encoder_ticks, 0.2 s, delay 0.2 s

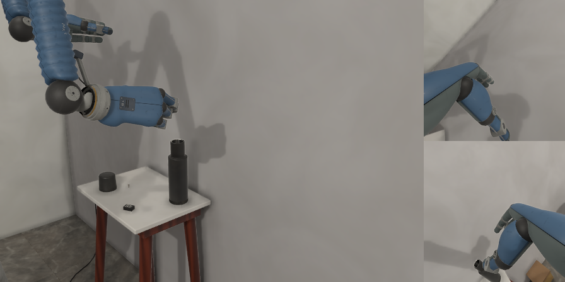R joints 137 -7 -23 134 -35 76 95, 668 -261 1140, 50 76 -42, 84 -54 1, 66, tips 27 9 198, 27 130 200, 11 71 120, -19 64 107. L joints 144 19 44 138 54 104 46, 650 243 1338, 99 -7 -14, -7 -100 0, 154, tips 27 17 196, 37 -167 198, 7 -168 200, -22 -169 194. Torso joints 315. Camera 286 -1390 1441, 43 84 -32, 89 -45 1
3610,1973,1790,3572,1650,2918,3130,66,27,9,198,27,130,200,11,71,120,-19,64,107,3685,2268,2551,3615,2661,3229,2569,154,27,17,196,37,-167,198,7,-168,200,-22,-169,194,315

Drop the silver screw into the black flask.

3562,1927,1847,3524,1657,2892,3006,39,26,27,196,30,110,178,10,70,121,-19,64,106,3685,2269,2550,3615,2660,3229,2569,154,27,17,196,37,-167,198,7,-168,200,-22,-169,194,315
